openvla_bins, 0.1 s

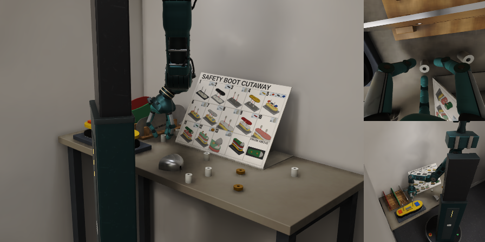R -74 52 1931, 0 96 27, 99 -4 15, 45, tips 0 -29 152, 28 16 153, -27 16 152. Base. Camera 662, 0 -96 -27

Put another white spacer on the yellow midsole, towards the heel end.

128 129 129 128 128 128 67 128 128 128 128 128 127 128 128 127 128 128 128
